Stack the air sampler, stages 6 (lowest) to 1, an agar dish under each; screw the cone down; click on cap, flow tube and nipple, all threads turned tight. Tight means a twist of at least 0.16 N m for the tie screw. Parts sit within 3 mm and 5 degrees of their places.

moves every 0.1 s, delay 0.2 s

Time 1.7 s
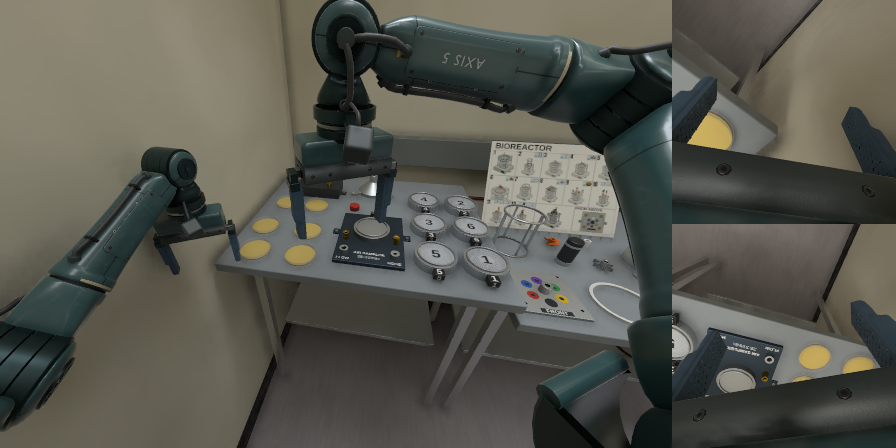C534 R504553326500600500406500467110e577511319 L432593350500600500406500466110e417567282

hold
R500498500 L500498500
R500492500e500492500 L500492500e500492500
R500485500e500484500 L500485500e500484500
R500478500e500479500 L500478500e500479500
R500474500e499478499 L500474500e500477501
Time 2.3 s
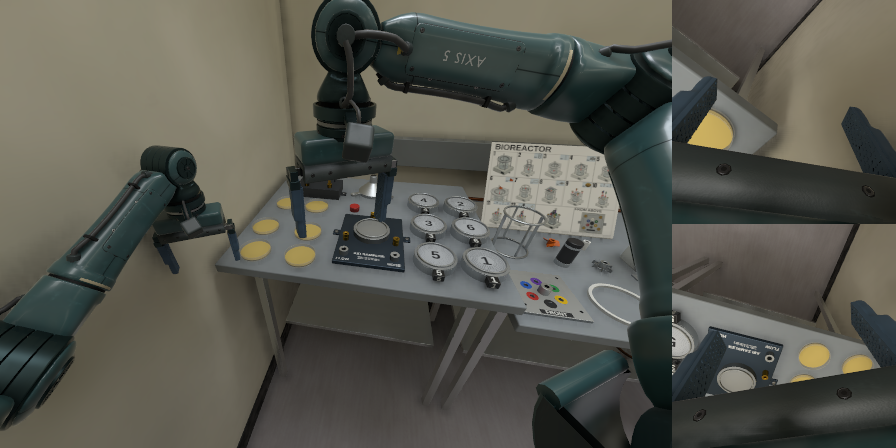C534 R504552326500600500406500467110e577511319 L432593350500600500406500466110e417568282

R500477500e500479500 L501477500e500479501
R500479500e500480500 L501479500e500479500
R500480500e500480500 L500480500e500480500
R500481500e500480500 L499480500e500481500
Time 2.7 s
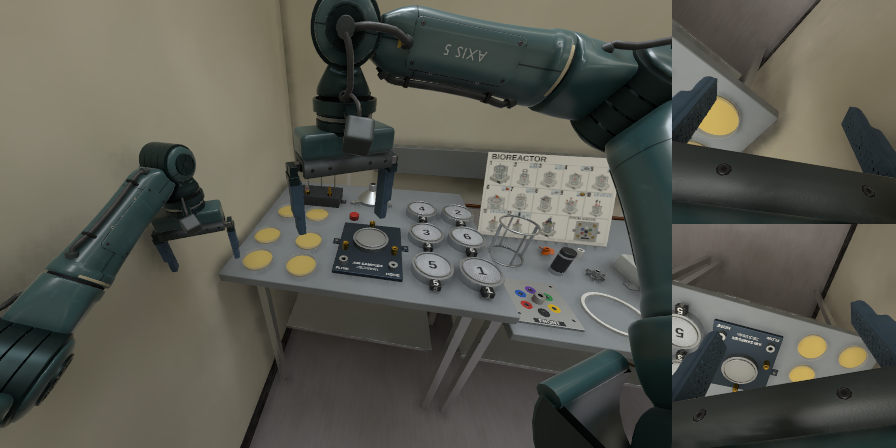C534 R504551326500600500406500467110e577511319 L432591350500600500406500466110e417567282

R500480500e500480500 L500481500e500481500
R500481500e500481500 L500482500e500481500
R500482500e500481500 L500482500e500481500
R500482500e500481500 L500482500e500481500
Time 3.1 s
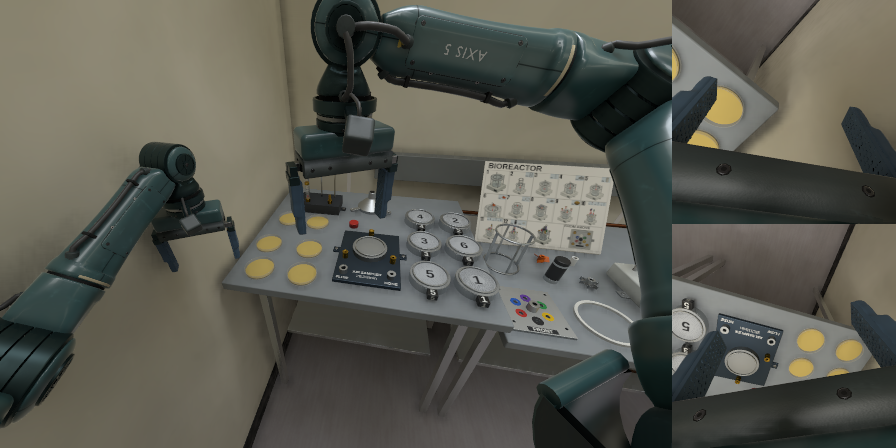C534 R504551326500600500406500467110e577511319 L432591350500600500406500466110e417567282

R500485500e501482501 L500484500e500483499
R500491500e501487501 L500491500e500488499
hold
hold
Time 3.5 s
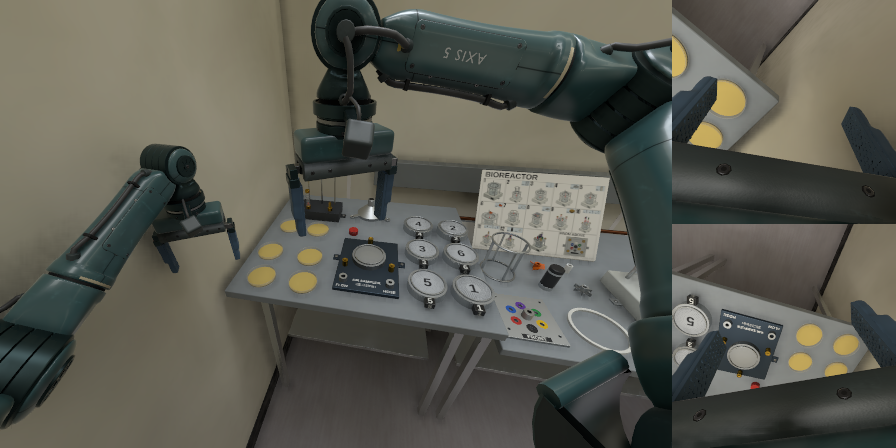C534 R504552326500600500406500467110e577511319 L432592350500600500406500466110e417568282

hold
hold
hold
R500500500 B501499500
B502496498
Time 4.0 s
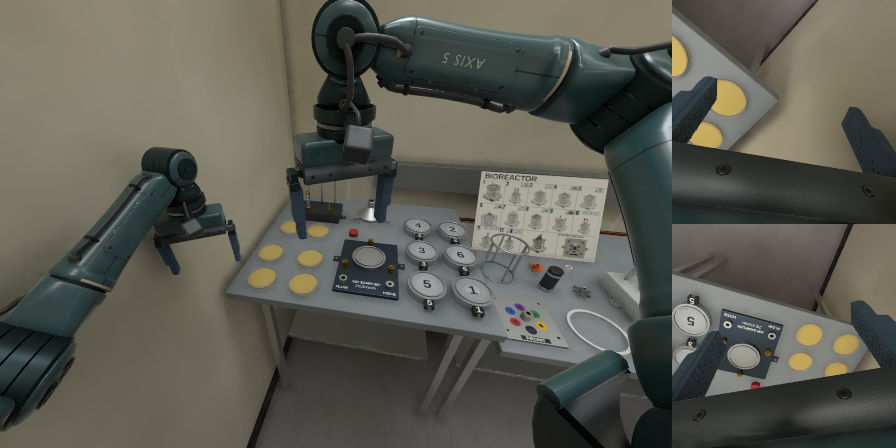C534 R504553326500600500406500467110e577510319 L432593350500600500406500466110e417567282

B504491496
B506486495
B507482494
B509479492
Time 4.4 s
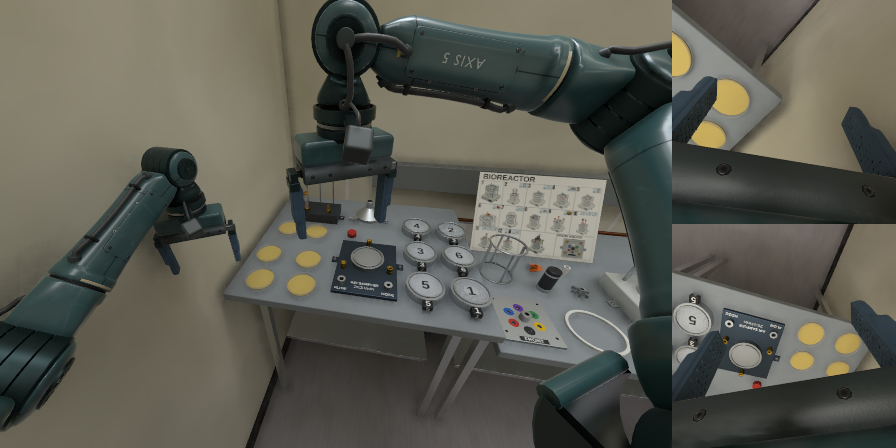C534 R504553326500600500406500467110e577510320 L432593350500600501406500466110e417567282

B511475491
B512472489
B513469488
B515467487
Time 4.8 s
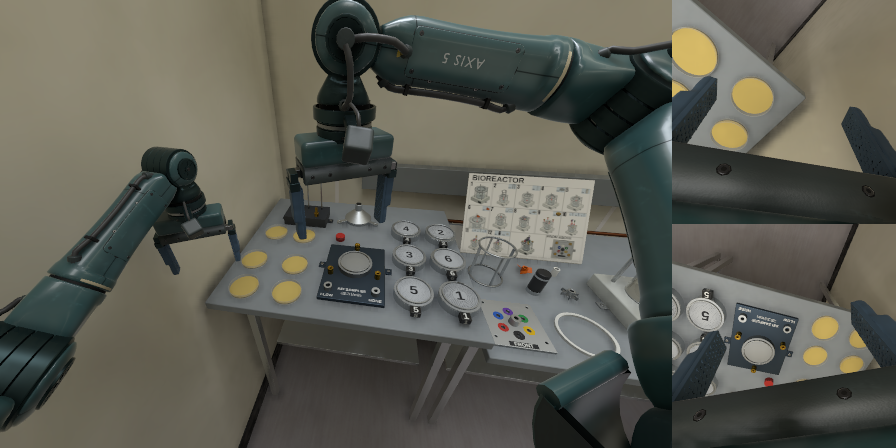C534 R504553326500600500406500467110e577511320 L432593350500600501406500466110e417567282

B516464487
B516463486
B516462486
B516462486
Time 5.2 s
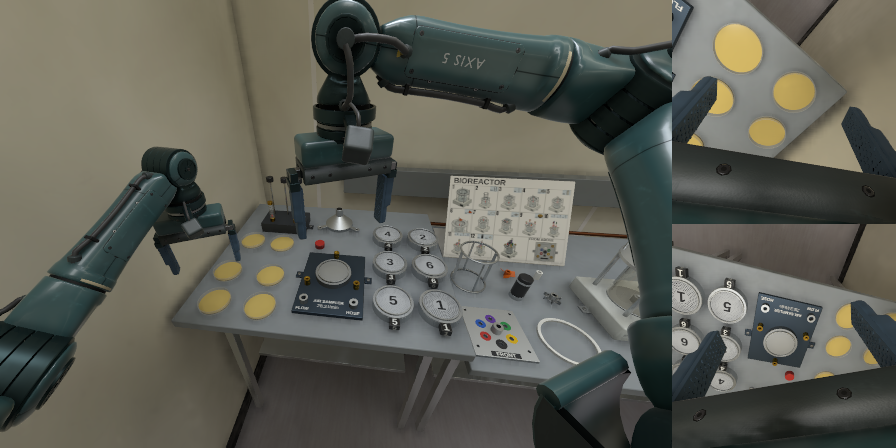C534 R504553326500600500406500467110e577510319 L432593350500600500406500466110e417567282

B516462486
B516462486
B516464486
B515465487
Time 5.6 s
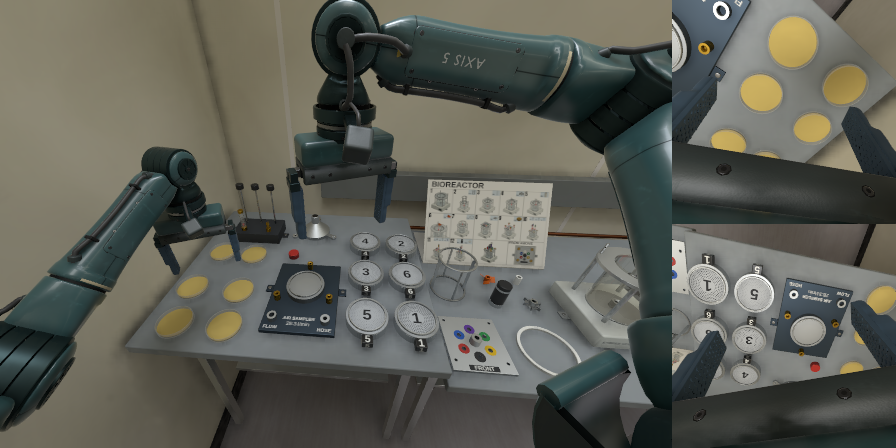C534 R504553326500600500406500467110e577510319 L432593350500600500406500466110e417567282

B514468488
B513470489
B511473490
B510477491
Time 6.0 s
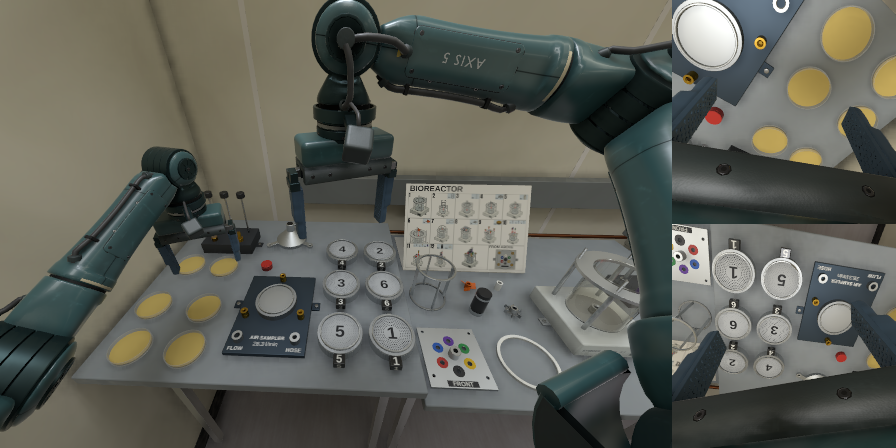C534 R504553326500600500406500467110e577510319 L432593350500600500406500466110e417567282

B508480492
B507484494
B505488496
B503493497
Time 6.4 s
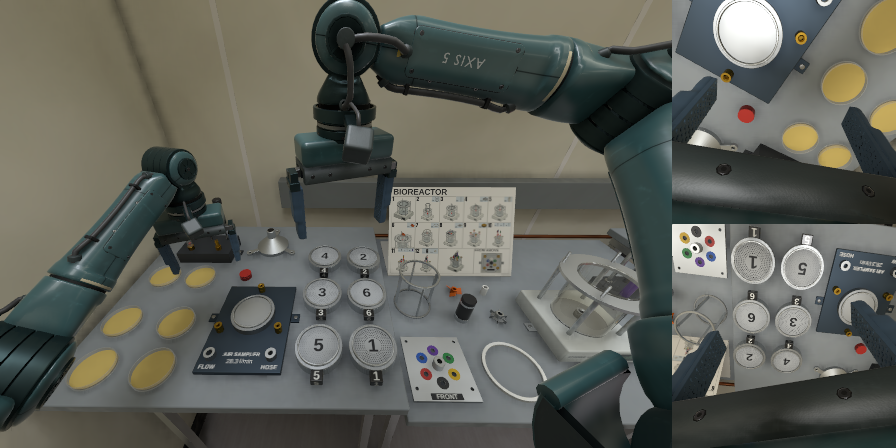C534 R504553326500600500406500467110e577510319 L432593350500600500406500466110e417567282

hold
hold
hold
hold
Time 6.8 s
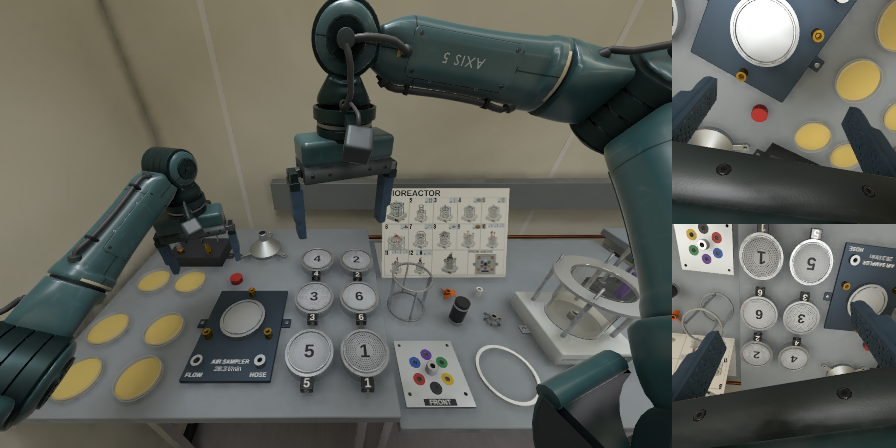C534 R504553326500600500406500467110e577510319 L432593350500600500406500466110e417567282

hold
R500504502501503500460 L495501504503497503490e495498499
R500508504503507499460 L487502508506493506500e490497496
R501513507504513498460 L478502513511490510500e487499494
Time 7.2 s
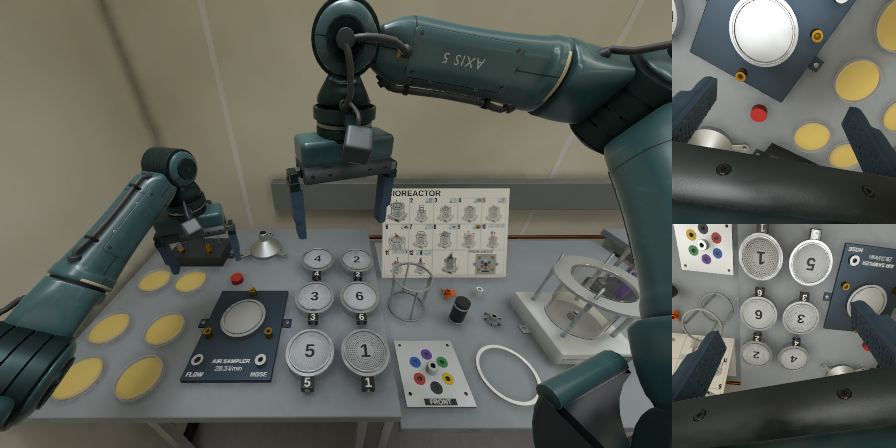C534 R504553326500600500406500467110e577510319 L432593350500600500406500466110e417567282

R501518509506518499460 L470502518515487513500
R501523511508522499460 L462501523521485516500
R502525512509524500464 L458498526526485518500
R502525511509525500500 L456494526529488518500
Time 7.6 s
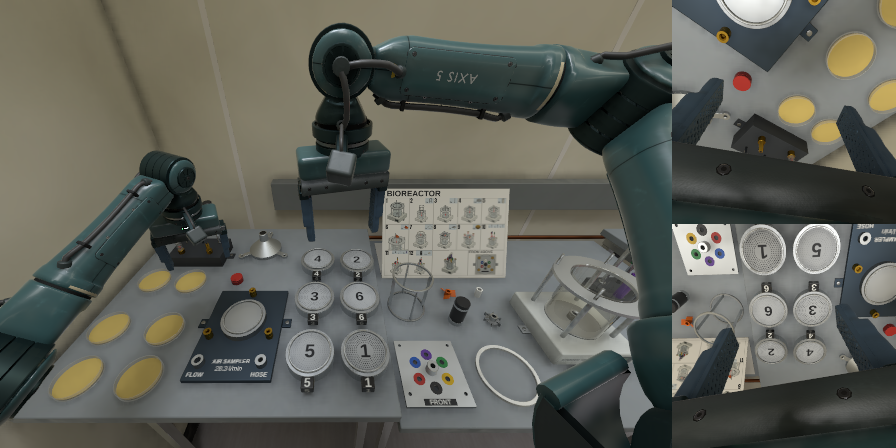C534 R504558329502600506401503484081e577511320 L423594356485598514413493452100e412567280

R503525511509524501500 L459488526531493517500
R503525510509523502500 L464483525532500517500
R504524509510522503500e499502501 L470479523531507518500
R504524508510521504500e498502501 L478477519528514518500
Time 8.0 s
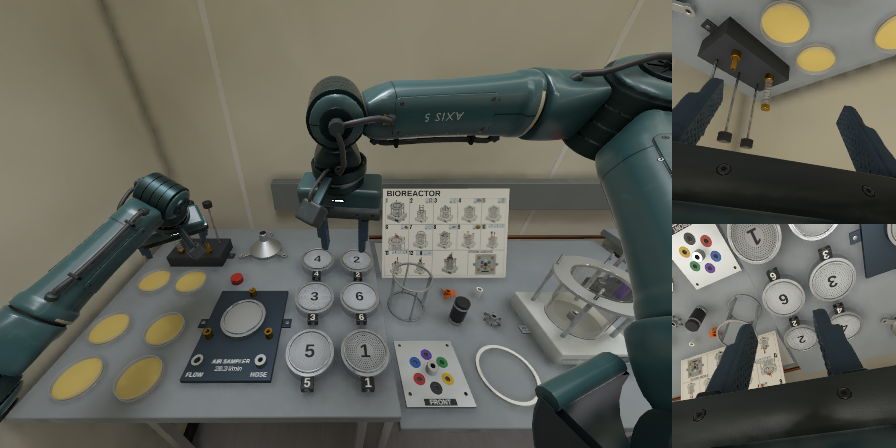C534 R505569334507598517402503521046e576513321 L405591367456577546424496435100e405572274

R504524507510520504500 L486475515524519519500
R504523506509519504500 L494474510519523521500
R504523506509518505500 L500475506514525523500
R504523506510517505500 L504477501510525525500
